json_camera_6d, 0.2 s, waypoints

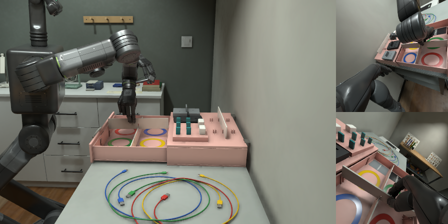R -158 35 1292, 6 97 22, -5 22 -97, 0, tips 15 40 125, 23 54 126, 6 54 125, -10 43 56, -21 40 53. L -139 -169 1527, 0 95 31, -74 -21 64, 96, tips 15 12 123, 21 -106 124, 4 -106 125, -13 -107 122, -28 -104 102. Base. Camera 1324, 0 -95 -31
{"right": {"position": [-0.158, 0.035, 1.292], "rotation": [0.997, -0.045, -0.064, -0.053, 0.219, -0.974], "gripper": 0.000, "thumb": [0.015, 0.040, 0.125], "index": [0.023, 0.054, 0.126], "middle": [0.006, 0.054, 0.125], "ring": [-0.010, 0.043, 0.056], "little": [-0.021, 0.040, 0.053]}, "left": {"position": [-0.139, -0.169, 1.527], "rotation": [-0.675, 0.229, -0.701, -0.738, -0.206, 0.643], "gripper": 0.096, "thumb": [0.015, 0.012, 0.123], "index": [0.021, -0.106, 0.124], "middle": [0.004, -0.106, 0.125], "ring": [-0.013, -0.107, 0.122], "little": [-0.028, -0.104, 0.102]}, "base": [0.000, 0.000, 0.000]}

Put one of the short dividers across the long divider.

{"right": {"position": [-0.157, 0.040, 1.294], "rotation": [0.998, -0.035, -0.061, -0.052, 0.222, -0.974], "gripper": 0.000, "thumb": [0.016, 0.055, 0.119], "index": [0.021, 0.045, 0.122], "middle": [0.005, 0.046, 0.121], "ring": [-0.011, 0.043, 0.056], "little": [-0.020, 0.039, 0.053]}, "left": {"position": [-0.140, -0.169, 1.527], "rotation": [-0.675, 0.229, -0.701, -0.738, -0.206, 0.643], "gripper": 0.096, "thumb": [0.015, 0.012, 0.123], "index": [0.021, -0.106, 0.124], "middle": [0.004, -0.106, 0.125], "ring": [-0.013, -0.107, 0.122], "little": [-0.028, -0.104, 0.102]}, "base": [0.000, 0.000, 0.000]}
